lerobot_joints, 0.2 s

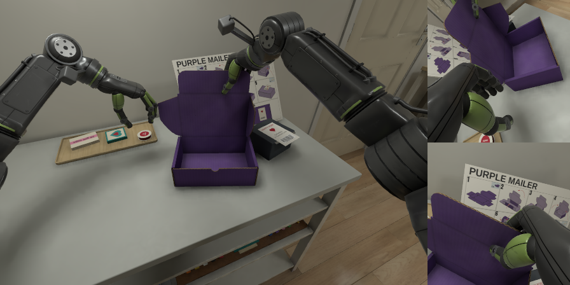R joints 97 -1 -65 48 72 -64 35, 647 113 229, 1 38 -92, 94 32 14, 0, tips 16 39 123, 21 51 126, 5 50 123, -12 48 122, -26 48 108. L joints 79 56 -48 72 104 -89 -39, 536 334 160, 0 -11 -99, -54 84 -10, 44, tips 15 -17 125, 21 -76 126, 4 -76 126, -13 -77 122, -28 -76 109. Torso joints 255. Base. Head 13 37. Camera 105 21 458, 77 18 -61, 22 -97 0
{"right_j1.pos": 97.0, "right_j2.pos": -0.8, "right_j3.pos": -65.3, "right_j4.pos": 47.7, "right_j5.pos": 72.4, "right_j6.pos": -63.8, "right_j7.pos": 34.8, "right_grip.pos": 0, "right_thumb_x.pos": 16.2, "right_thumb_y.pos": 39.2, "right_thumb_z.pos": 123.1, "right_index_x.pos": 21.4, "right_index_y.pos": 51.5, "right_index_z.pos": 125.8, "right_middle_x.pos": 4.9, "right_middle_y.pos": 50.3, "right_middle_z.pos": 123.2, "right_ring_x.pos": -11.8, "right_ring_y.pos": 47.6, "right_ring_z.pos": 121.6, "right_little_x.pos": -26.4, "right_little_y.pos": 48.2, "right_little_z.pos": 108.4, "left_j1.pos": 79.1, "left_j2.pos": 55.6, "left_j3.pos": -48.4, "left_j4.pos": 71.6, "left_j5.pos": 104.2, "left_j6.pos": -88.9, "left_j7.pos": -38.9, "left_grip.pos": 46, "left_thumb_x.pos": 15.1, "left_thumb_y.pos": -16.9, "left_thumb_z.pos": 124.6, "left_index_x.pos": 20.8, "left_index_y.pos": -75.5, "left_index_z.pos": 125.8, "left_middle_x.pos": 4.5, "left_middle_y.pos": -76.3, "left_middle_z.pos": 125.5, "left_ring_x.pos": -12.8, "left_ring_y.pos": -77.2, "left_ring_z.pos": 122.1, "left_little_x.pos": -27.8, "left_little_y.pos": -76.0, "left_little_z.pos": 109.1, "t1.pos": 255.4, "forward.pos": 0.0, "left.pos": 0.0, "turn_left.pos": 0.0, "pan.pos": 12.9, "tilt.pos": 37.4}

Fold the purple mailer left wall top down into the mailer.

{"right_j1.pos": 96.3, "right_j2.pos": -1.0, "right_j3.pos": -65.8, "right_j4.pos": 47.8, "right_j5.pos": 72.1, "right_j6.pos": -63.7, "right_j7.pos": 35.1, "right_grip.pos": 1, "right_thumb_x.pos": 18.7, "right_thumb_y.pos": 68.8, "right_thumb_z.pos": 108.3, "right_index_x.pos": 18.7, "right_index_y.pos": 29.9, "right_index_z.pos": 115.2, "right_middle_x.pos": 5.0, "right_middle_y.pos": 44.7, "right_middle_z.pos": 120.4, "right_ring_x.pos": -11.1, "right_ring_y.pos": 41.7, "right_ring_z.pos": 118.7, "right_little_x.pos": -26.3, "right_little_y.pos": 47.8, "right_little_z.pos": 108.5, "left_j1.pos": 82.2, "left_j2.pos": 52.8, "left_j3.pos": -49.3, "left_j4.pos": 64.6, "left_j5.pos": 101.9, "left_j6.pos": -91.0, "left_j7.pos": -40.5, "left_grip.pos": 35, "left_thumb_x.pos": 15.1, "left_thumb_y.pos": -23.0, "left_thumb_z.pos": 124.6, "left_index_x.pos": 20.8, "left_index_y.pos": -70.2, "left_index_z.pos": 125.8, "left_middle_x.pos": 4.5, "left_middle_y.pos": -72.0, "left_middle_z.pos": 125.5, "left_ring_x.pos": -12.8, "left_ring_y.pos": -72.9, "left_ring_z.pos": 122.0, "left_little_x.pos": -27.6, "left_little_y.pos": -72.0, "left_little_z.pos": 109.4, "t1.pos": 255.2, "forward.pos": 0.0, "left.pos": 0.0, "turn_left.pos": 0.0, "pan.pos": 13.0, "tilt.pos": 37.5}
